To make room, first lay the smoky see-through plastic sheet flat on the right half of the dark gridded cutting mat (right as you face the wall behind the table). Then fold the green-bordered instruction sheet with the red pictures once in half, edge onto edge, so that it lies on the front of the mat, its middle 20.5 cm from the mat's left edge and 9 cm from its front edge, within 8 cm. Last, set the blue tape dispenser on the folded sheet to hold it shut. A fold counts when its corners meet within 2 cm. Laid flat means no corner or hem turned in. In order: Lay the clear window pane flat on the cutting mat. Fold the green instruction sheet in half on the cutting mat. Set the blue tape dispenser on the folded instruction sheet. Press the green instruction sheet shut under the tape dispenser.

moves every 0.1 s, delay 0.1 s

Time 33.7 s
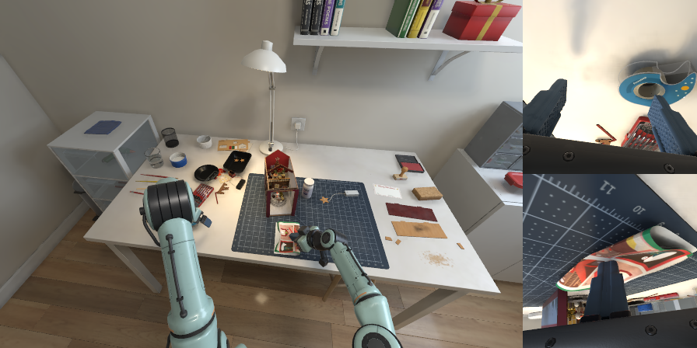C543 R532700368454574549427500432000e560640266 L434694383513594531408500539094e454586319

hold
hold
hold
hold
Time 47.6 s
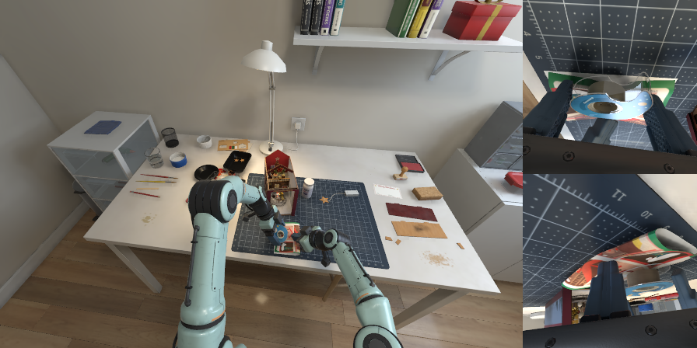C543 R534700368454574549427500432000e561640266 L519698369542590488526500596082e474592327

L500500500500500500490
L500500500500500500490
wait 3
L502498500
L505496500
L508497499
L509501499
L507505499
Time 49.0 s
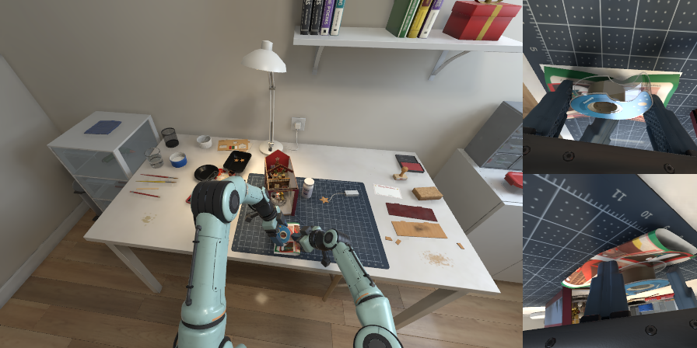C543 R534700368454574549427500432000e561640266 L522699369542590488526500596082e475593328

hold
R501496499
R503490498500500500510
R507481494500500500509
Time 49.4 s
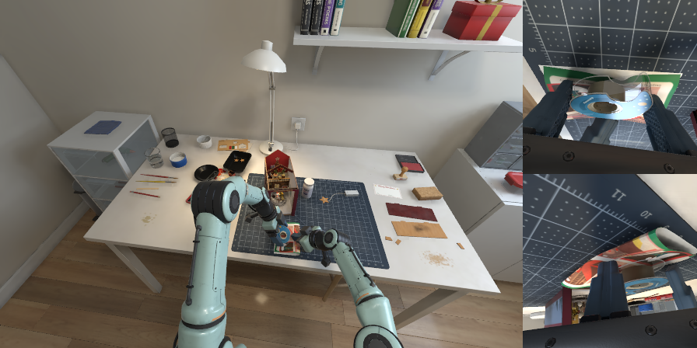C543 R534699367454574549427500432010e561639266 L522699369542590488526500596082e475593328

R511474489500500500519
R518469480
R523466473500500500535 L500501500500500500512
R527464468 L500500500
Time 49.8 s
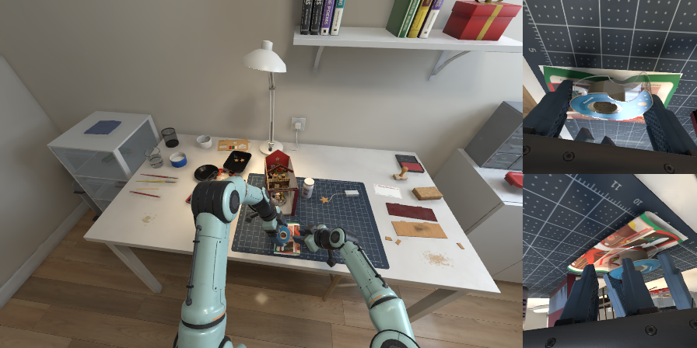C543 R538691364454574549427500432043e566634263 L522699369542590488526500596084e475593328

R528464466499500500521 L500499500
R529463465e532471465
R528465466499499500508e528474466 L500497500
R524470471500499500500 L500492500
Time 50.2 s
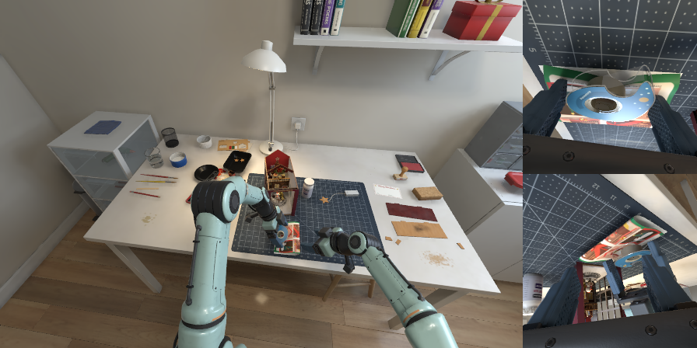C543 R548678352455574549427500432080e579621250 L522699369542590488526500596094e475593328

R518477479 L500483500
R510486487 L496472499
L489462498
L472455494
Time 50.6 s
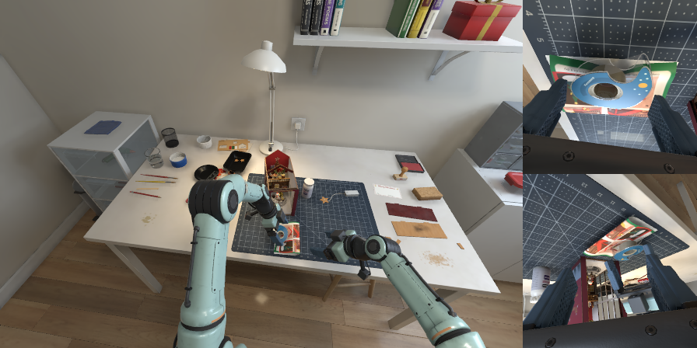C543 R552673347454574549427500431080e583617244 L521692368542590488526500596094e474589324

L455451491
L443450488
L441452488
L450461489
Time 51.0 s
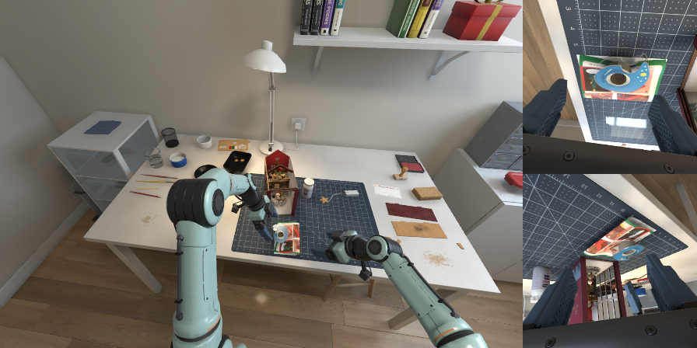C543 R552673346454574549427500431080e583617244 L506677365542590489526500597094e467578314

L463471491
L478483495
hold
hold
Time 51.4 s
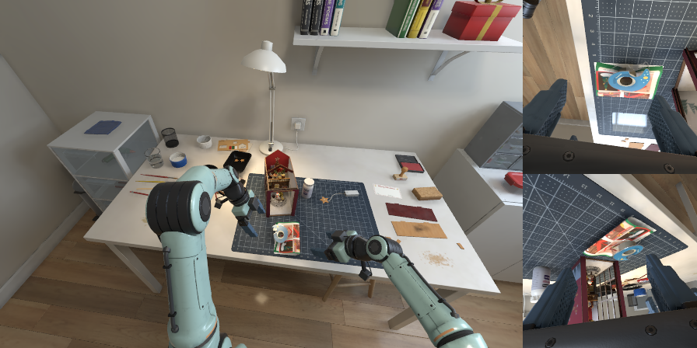C543 R552673346454574549427500431080e583617244 L497669363542590489526500597094e465574309

hold
hold
hold
hold
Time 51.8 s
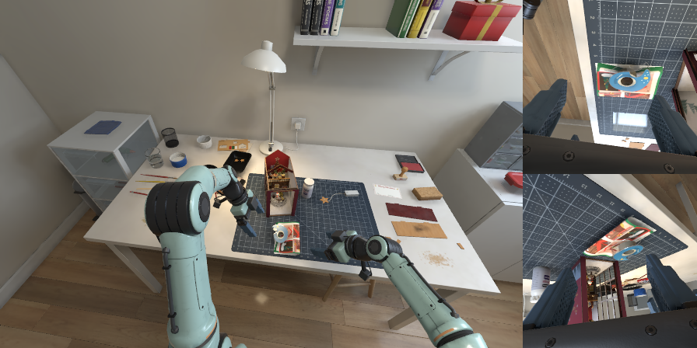C543 R552673346454574549427500431080e583617244 L496669363542590488526500596094e465574308

hold
hold
hold
hold
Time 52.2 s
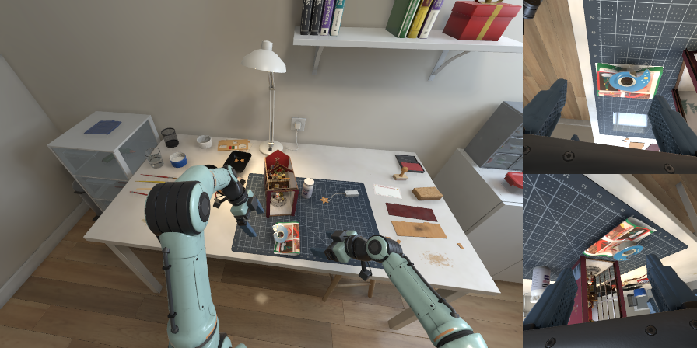C543 R552673346454574549427500431080e583617244 L496669363542590488526500596094e465574308

done
